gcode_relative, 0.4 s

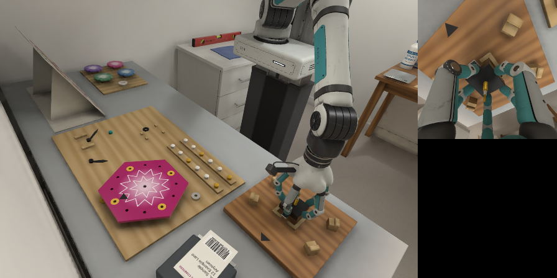R 489 492 867, 1 0 -100, -100 0 -1, 55, tips 0 -38 147, 33 -12 146, 19 28 146, -20 28 146, -33 -11 146. Base. Camera 975 635 1378, -56 -57 -60, -75 65 8

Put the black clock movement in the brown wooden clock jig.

G91 G1 X-0.8 Y-0.3 Z-10.4 A0.0 B0.0 C0.0 S39.9
